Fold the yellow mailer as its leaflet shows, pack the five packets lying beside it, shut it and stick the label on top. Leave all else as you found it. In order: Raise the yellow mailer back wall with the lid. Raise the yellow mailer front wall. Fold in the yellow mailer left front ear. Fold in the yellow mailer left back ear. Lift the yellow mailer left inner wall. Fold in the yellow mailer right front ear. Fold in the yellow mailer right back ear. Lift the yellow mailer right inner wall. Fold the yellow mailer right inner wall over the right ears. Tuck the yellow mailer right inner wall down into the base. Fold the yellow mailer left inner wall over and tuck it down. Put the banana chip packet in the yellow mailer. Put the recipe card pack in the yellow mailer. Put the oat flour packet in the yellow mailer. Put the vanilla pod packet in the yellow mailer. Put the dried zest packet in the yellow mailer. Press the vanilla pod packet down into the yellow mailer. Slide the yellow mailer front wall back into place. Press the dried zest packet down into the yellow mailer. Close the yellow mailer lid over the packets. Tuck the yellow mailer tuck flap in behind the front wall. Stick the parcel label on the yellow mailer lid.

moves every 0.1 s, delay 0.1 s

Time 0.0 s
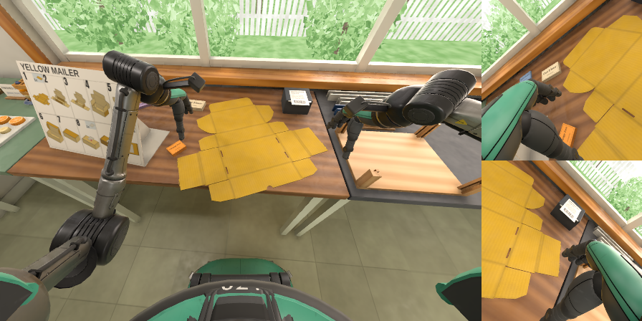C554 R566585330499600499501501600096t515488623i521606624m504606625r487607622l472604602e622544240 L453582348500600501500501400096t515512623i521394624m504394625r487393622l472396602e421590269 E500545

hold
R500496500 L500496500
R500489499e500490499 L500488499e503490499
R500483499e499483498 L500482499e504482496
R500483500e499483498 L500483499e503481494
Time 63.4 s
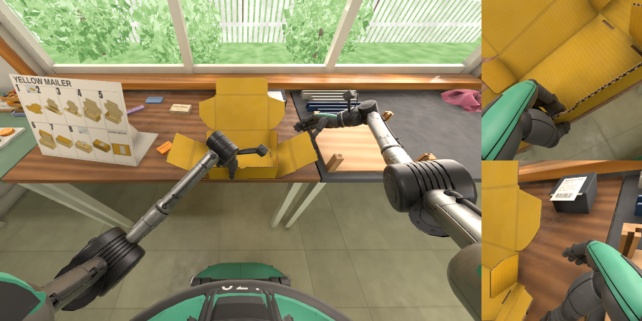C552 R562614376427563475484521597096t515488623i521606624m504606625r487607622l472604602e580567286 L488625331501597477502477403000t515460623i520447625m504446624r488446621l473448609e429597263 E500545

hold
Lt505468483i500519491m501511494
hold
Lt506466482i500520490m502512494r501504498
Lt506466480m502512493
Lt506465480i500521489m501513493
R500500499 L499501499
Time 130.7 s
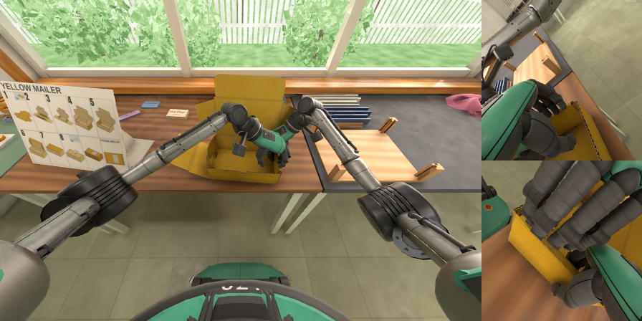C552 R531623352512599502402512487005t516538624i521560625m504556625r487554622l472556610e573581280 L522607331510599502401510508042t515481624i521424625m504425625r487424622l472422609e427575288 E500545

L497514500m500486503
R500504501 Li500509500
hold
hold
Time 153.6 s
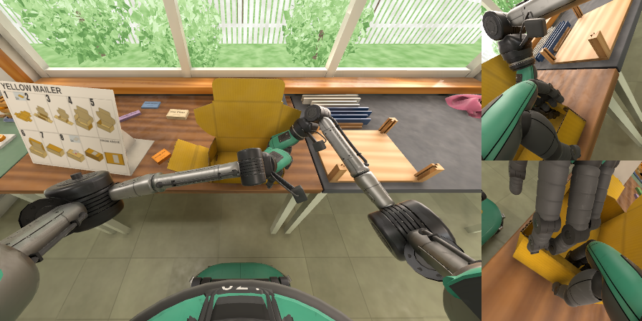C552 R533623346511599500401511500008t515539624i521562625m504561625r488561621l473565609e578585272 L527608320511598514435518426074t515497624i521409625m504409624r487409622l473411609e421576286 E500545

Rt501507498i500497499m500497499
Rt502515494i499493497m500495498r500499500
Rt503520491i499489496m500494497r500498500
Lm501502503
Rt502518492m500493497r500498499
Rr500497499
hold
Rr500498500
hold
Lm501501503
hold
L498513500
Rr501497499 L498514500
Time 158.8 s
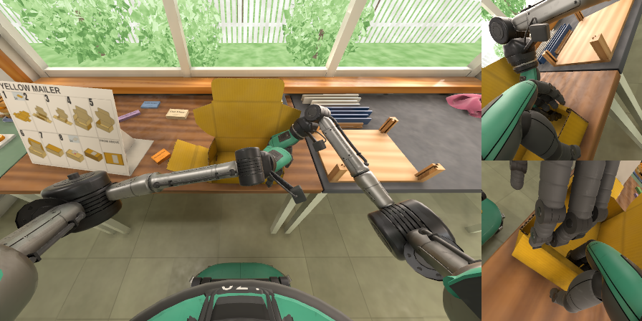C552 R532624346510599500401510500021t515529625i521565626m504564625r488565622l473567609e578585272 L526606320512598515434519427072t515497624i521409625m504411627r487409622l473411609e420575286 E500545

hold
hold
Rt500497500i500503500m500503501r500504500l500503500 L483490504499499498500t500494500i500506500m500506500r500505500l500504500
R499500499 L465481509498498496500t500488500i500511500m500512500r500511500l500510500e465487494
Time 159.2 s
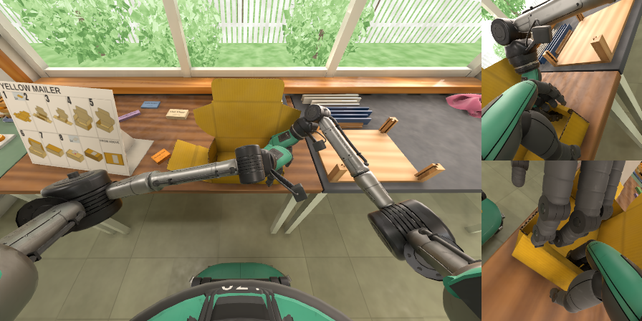C552 R532624346510599500401510500021t515529625i521565626m504565625r488565622l473567609e578585272 L525605320512598514434519427073t515497624i521409625m504410625r487409622l473411609e420575286 E500545

Rm500503500r500503500 L453488518498497495500t500487500i500512500m500512500r500512500l499509500e456486487
R498499499 L449500525498496494500t500499500i500502500m500503500r500507500l499502499e455488480
R499499500500501500500 L447504527498496494500t500489499i500506499m500502499r500506500l499502499e456486476
R499500500 L445503525498497495500t500499500i500502500m500502500r500502500l500501500
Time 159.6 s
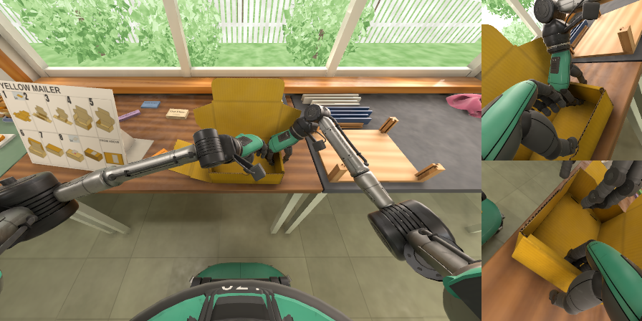C552 R532623345510599500401510500027t515526625i521568626m504568625r488569622l473570609e578585272 L505601329519597513440522423053t515487624i521419625m504420625r487421622l472419610e403570280 E500545

L444501522498497495500t500496500i500505500m500505500r500503500l500503500
R499500499 L443500520498497495500t501490499i500506500m500503500l500501500
R499499499500501500500 L442499517499496495500t502472493i499515497m500507498
L441499514499496495500t500497500i500502500m500501500
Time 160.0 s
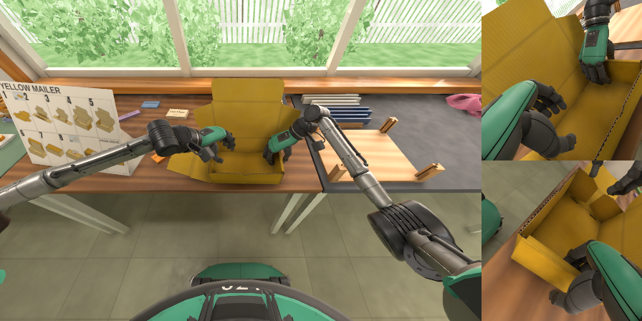C552 R532623345510599500401510501027t515526625i521568626m504568625r488569622l473570609e578585272 L485601337525596511444524421041t515481624i521425625m504424625r487424622l472422609e386562269 E500545

L440498509498496494500t499510502i500495501m500499501
R499500499 L440498507497496493500
L439499504496494491500
R499499499500501500500 L440501501496493489500
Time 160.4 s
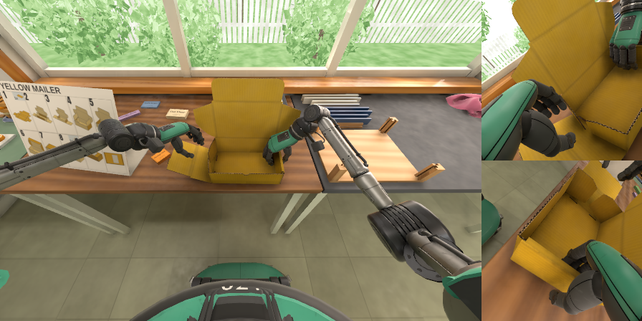C552 R531623345510599500401510502027t515526625i521568626m504568625r488569622l473570609e578585271 L456600343534593510452526416040t515480625i521425625m504425625r487424622l473422609e374551256 E500545

L447504496495491486500
L454506494495490483500
R499500500 L459509493494489482500e495496477
L467512492494488481500e497501481
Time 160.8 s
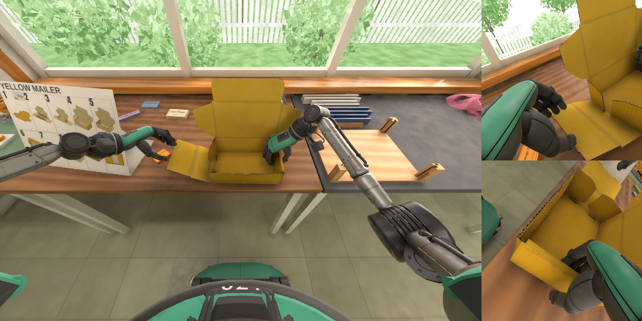C552 R531623345510599500401510503027t515526625i521568626m504568625r488569622l473570609e578586271 L434602342552585509470528409042t515482625i521425626m504425626r487424622l473422609e369544244 E500545

R499499500 L474515490493487479500e499505485
L482514492494488481500e501513486
R500499499500501500500 L489513493495491484500e503520485
L492513493495492486500e504523485
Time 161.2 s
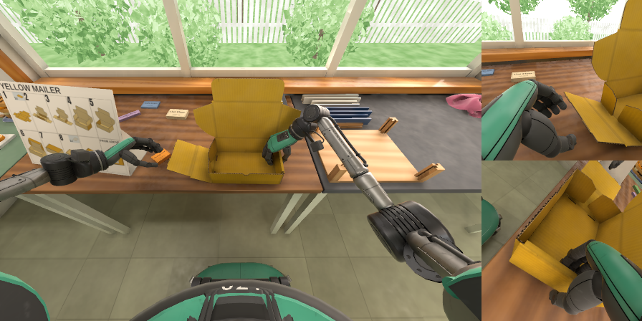C552 R531623345510599500401510503027t515526625i521568626m504568625r488569622l473570609e578586271 L424607339572568513494524403042t515482625i521425626m504425626r487424622l473422609e368546237 E500545

R500500500 L494511494496492487500e505522485
R499500500 L495511495496493489500e506520487
L497505497498496494500e504512492
Le501504497
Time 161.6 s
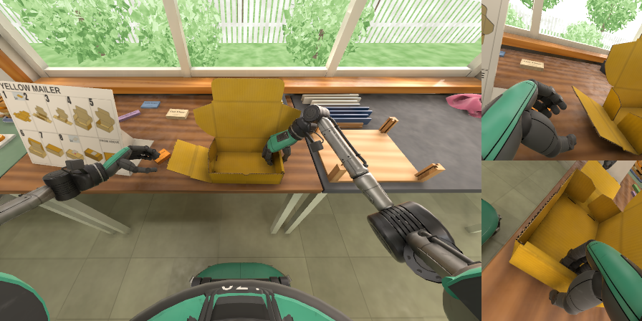C552 R530623345510599500401510504027t515526625i521568626m504568625r488569622l473570609e578586271 L422611337581556517509518402042t515482625i521425626m504425626r487424622l473422609e370555230 E500545

hold
L501500500500500500500
hold
L500500500
R500499499 L500500499
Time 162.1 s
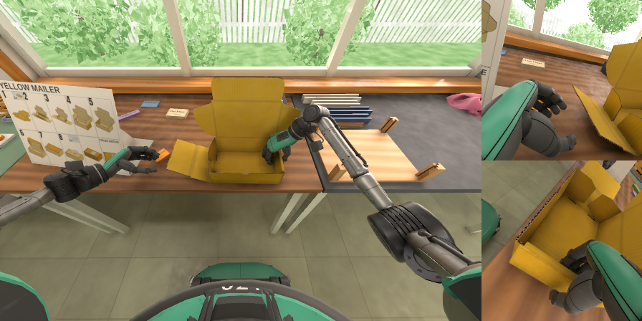C552 R530623345510599499401510504027t515526625i521568626m504568625r488569622l473570609e578586271 L422611336581555518509518402042t515482625i521425626m504425626r487424622l473422609e370556229 E500545

R500499498
R500499499
hold
hold
Rt500502500i500498500 L503501500
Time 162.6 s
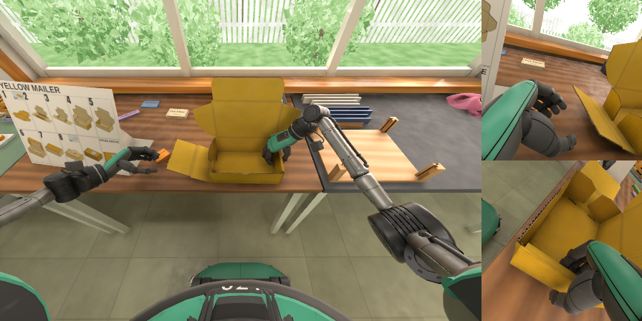C552 R530622344510599500401510504027t515526625i521568626m504568625r488569622l473570609e578586271 L422611336581555518509518402042t515482625i521425626m504425626r487424622l473422609e370556229 E500545

R501499499t500507500i500494500m500495500r500495500l499496500 L514506499
R502499499 L526513499e508519499
R503499499t500506500i500494500m500495500r500495500l500495500 L531516499e511526498
R503499499t500504500i500496500m500495500r500495500l500495500 L530513499501501500500e512525499
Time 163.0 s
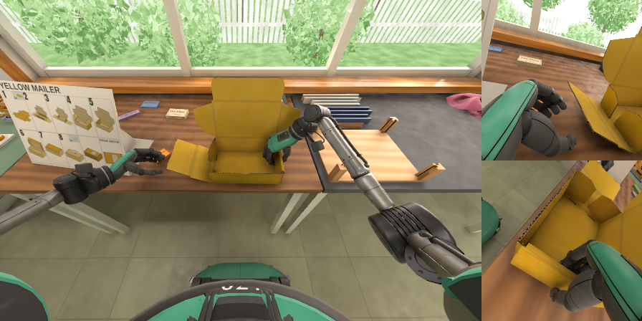C552 R531622344510599499401510504017t515531625i521563626m504564625r488565622l472567609e579586270 L428614336581555518509518402042t515482625i521425626m504425626r487424622l473422609e372560229 E500545

Rt501504499i500497499m500499500r500496500l500495500 L524502501506507503500e512524500
R500498500t502516495i500491497m500496499r500497500l500497500 L518489504513513505500e512521503
Rt500500499i500499500m500498500 L515485504515516506500e510517507
Rt500499500m501500500r500498500l500498500 L515484505516517507500e509513511
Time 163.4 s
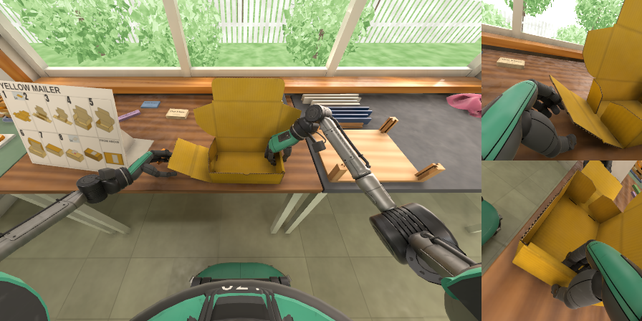C552 R531622344510599499401510504008t515537624i521559625m504561625r488560622l472562609e579586270 L438615336581557515499528404042t515482625i521425626m504425626r487424622l473422609e377571230 E500545

Rt500504499i500496499m501500500r500495500l500496500 L515487505516517507500
Rt501512497i500494498m500498499 L514490504516516507500
Rt501513496i500494497r500498499 L514492504516516507500
Rt501510497i500495498r500497499l500498500 L515492504516517506500
